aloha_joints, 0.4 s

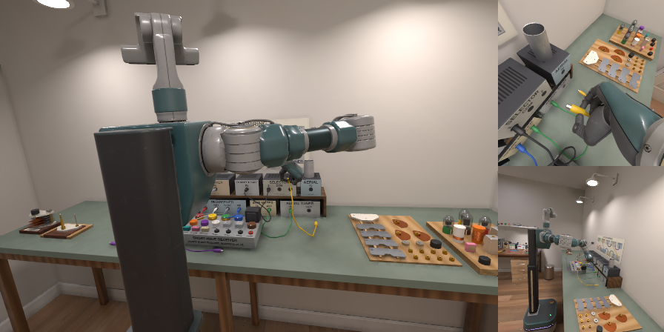R joints 93 61 -101 114 58 -84 148, 554 -253 220, 37 32 -87, 16 -95 -28, 2, tips 19 34 106, 18 58 107, 7 45 63, -10 43 56, -22 41 51. Torso joints 773. Base. Camera -472 -290 529, 96 20 -21, 19 -98 -6
[1.629, 1.063, -1.763, 1.985, 1.007, -1.464, 2.584, 0.02, 0.019, 0.034, 0.106, 0.018, 0.058, 0.107, 0.007, 0.045, 0.063, -0.010, 0.043, 0.056, -0.022, 0.041, 0.051, 0.773, 0.000, 0.000, 0.000]

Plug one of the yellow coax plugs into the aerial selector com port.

[1.523, 0.821, -1.796, 1.762, 1.000, -1.447, 2.838, 0.00, 0.020, 0.045, 0.100, 0.021, 0.046, 0.100, 0.007, 0.045, 0.063, -0.010, 0.043, 0.056, -0.021, 0.042, 0.050, 0.771, 0.000, 0.000, 0.000]
